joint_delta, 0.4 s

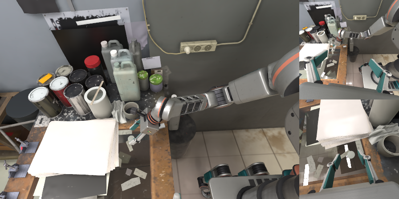R joints 21 24 -20 108 48 -102 57, 632 -294 72, 58 0 -81, 0 -100 1, 65. L joints 60 33 -31 127 -113 99 -49, 409 36 422, 3 -82 -57, -97 11 -20, 144. Torso joints 325. Camera 516 79 828, 3 -61 -79, -100 3 -6

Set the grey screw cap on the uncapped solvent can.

R493500481428444608457500
